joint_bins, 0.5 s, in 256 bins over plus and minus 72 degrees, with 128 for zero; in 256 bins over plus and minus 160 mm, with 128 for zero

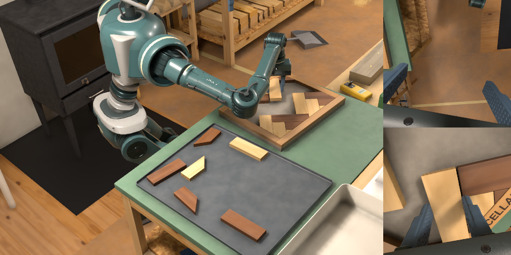R joints 57 60 -49 105 -102 105 159, 442 -328 53, 0 1 -100, -85 52 0, 43. L joints 128 10 -96 78 -53 98 -111, 417 -6 300, 0 0 -100, 0 100 0, 110. Torso joints 328. Base. Camera -505 -1576 1125, 33 71 -62, 87 -48 -9

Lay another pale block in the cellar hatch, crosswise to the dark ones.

127 128 127 129 127 127 129 87 128 128 128 128 128 128 128 255 128 128 128 128
